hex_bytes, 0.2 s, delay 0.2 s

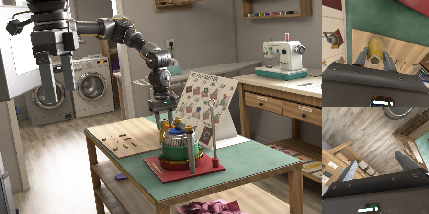R -214 130 821, 0 100 0, 8 0 100, 110. L -30 470 1714, 0 100 0, -92 0 -40, 43. Base. Camera 557, -2 22 98, 99 10 0

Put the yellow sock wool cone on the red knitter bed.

800800800800800800000A0377F6EB802806848B1E800800800
